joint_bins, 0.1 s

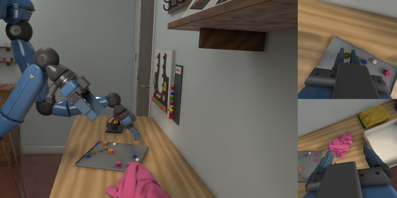R joints 3 10 138 2 -103 -1, 536 -231 315, 70 0 -71, 0 -100 0, 94. L joints 8 13 90 -2 -69 4, 638 297 85, 56 11 -82, 20 -98 0, 21. Torso joints 711. Camera 720 -1113 515, -2 99 -16, 100 3 5

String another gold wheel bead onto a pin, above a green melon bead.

128 128 128 128 128 128 255 137 127 137 132 120 122 0 128
